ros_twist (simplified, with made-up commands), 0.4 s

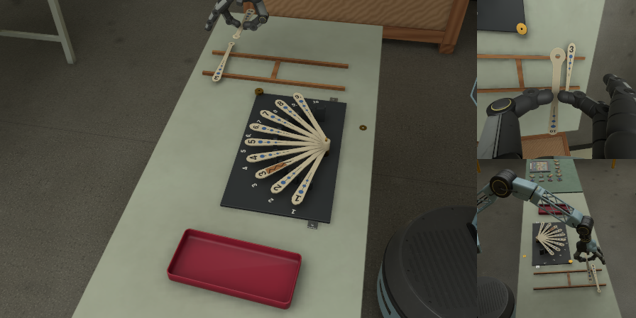R 762 -470 155, 13 -4 -99, 94 -32 14, 6, tips 0 -17 158, 30 95 177, 0 12 160, -30 94 176. Camera 855 937 1008, -3 -70 -71, -100 8 -4

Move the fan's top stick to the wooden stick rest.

twist: {linear: {x: 0.004, y: 0.002, z: -0.105}, angular: {x: 0.00, y: 0.00, z: 0.00}}
gripper: {position: 0.000}
thumb: {thumb_x: 0.000, thumb_y: 0.000, thumb_z: 0.000}
index: {index_x: 0.000, index_y: 0.000, index_z: 0.000}
middle: {middle_x: 0.000, middle_y: 0.000, middle_z: 0.000}
ring: {ring_x: 0.000, ring_y: 0.000, ring_z: 0.000}
